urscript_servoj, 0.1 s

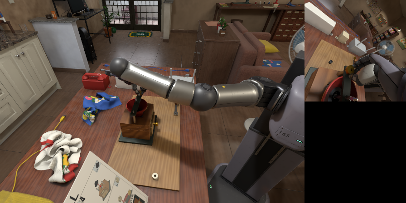R joints 101 18 -98 53 46 -106 94, 338 -557 1059, -1 1 -100, -100 -8 1, 9, tips 9 30 103, 17 57 106, 4 46 102, -9 36 46. Torso joints 753. Base. Camera 713 -105 1501, -54 -54 -65, -70 72 -1
servoj([1.7658, 0.3204, -1.7160, 0.9206, 0.8067, -1.8578, 1.6370])
rq_move(226)
set_thumb([0.009, 0.030, 0.103])
set_index([0.017, 0.057, 0.106])
set_middle([0.004, 0.046, 0.102])
set_ring([-0.009, 0.036, 0.046])
set_torso([0.753])
set_base([0.000, 0.000, 0.0000])

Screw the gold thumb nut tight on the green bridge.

servoj([1.7773, 0.3698, -1.7113, 0.8473, 0.8159, -1.9004, 1.7109])
rq_move(254)
set_thumb([0.021, 0.055, 0.091])
set_index([0.017, 0.036, 0.098])
set_middle([0.005, 0.042, 0.100])
set_base([0.000, 0.000, -0.0004])
